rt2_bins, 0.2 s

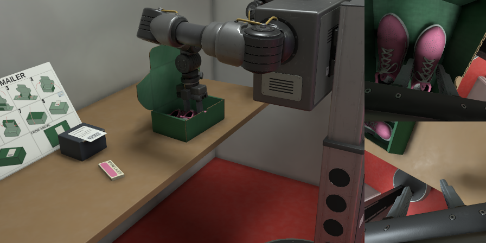R 392 -300 179, 4 34 -94, 60 -76 -25, 58. L 459 -3 51, -9 1 -100, -99 7 9, 45. Base. Camera -397 1262 730, 53 -74 -42, -82 -57 -5

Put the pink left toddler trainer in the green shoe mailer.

0 128 128 128 128 128 128 120 128 128 122 128 128 128 116 128 128 128
